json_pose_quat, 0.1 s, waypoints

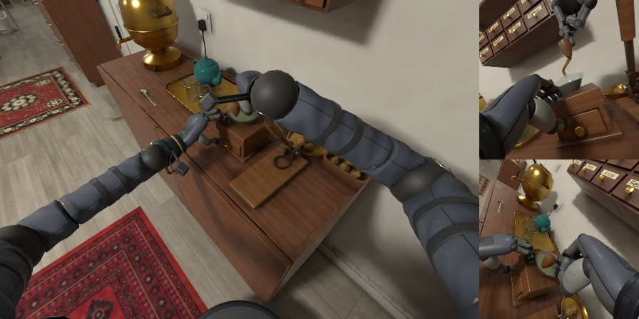R 593 5 209, 36 10 -93, 90 21 37, 0, tips 21 44 81, 17 47 124, 6 44 74, -10 40 66, -22 39 60. L 633 72 89, 51 -66 -55, -53 27 -81, 44, tips 15 -18 124, 21 -76 125, 4 -76 125, -12 -77 121, -27 -79 109. Camera 136 -18 548, 64 5 -77, 6 -100 -2
{"right": {"position": [0.593, 0.005, 0.209], "rotation": [0.114, 0.608, 0.770, 0.152], "gripper": 0.000, "thumb": [0.021, 0.044, 0.081], "index": [0.017, 0.047, 0.124], "middle": [0.006, 0.044, 0.074], "ring": [-0.010, 0.040, 0.066], "little": [-0.022, 0.039, 0.060]}, "left": {"position": [0.633, 0.072, 0.089], "rotation": [0.094, -0.388, 0.791, -0.464], "gripper": 0.044, "thumb": [0.015, -0.018, 0.124], "index": [0.021, -0.076, 0.125], "middle": [0.004, -0.076, 0.125], "ring": [-0.012, -0.077, 0.121], "little": [-0.027, -0.079, 0.109]}}

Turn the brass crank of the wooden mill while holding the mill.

{"right": {"position": [0.607, 0.046, 0.206], "rotation": [0.119, 0.604, 0.774, 0.150], "index": [0.017, 0.046, 0.124]}, "left": {"position": [0.633, 0.073, 0.077], "rotation": [0.080, -0.394, 0.793, -0.457], "gripper": 0.030, "middle": [0.005, -0.065, 0.122], "ring": [-0.012, -0.066, 0.120]}}
